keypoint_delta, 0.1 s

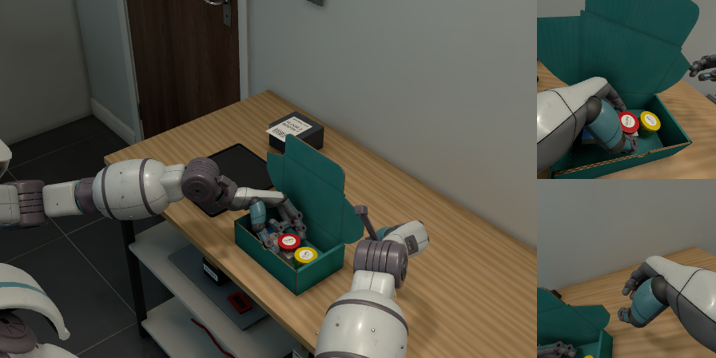R 246 980 1101, -26 64 72, 94 0 33, 29, tips 21 33 153, 30 83 154, 6 83 155. L 45 1106 1231, 47 66 -58, -77 -1 -64, 40, tips 22 -16 154, 21 -99 155, 9 -54 92. Base. Camera 1153, 0 60 80, 100 0 0

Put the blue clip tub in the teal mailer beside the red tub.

R500500500496500499504500502t499499500i500500500m500500500 L499498501498500496504500502t500500500i500500500m500500501 B500500500
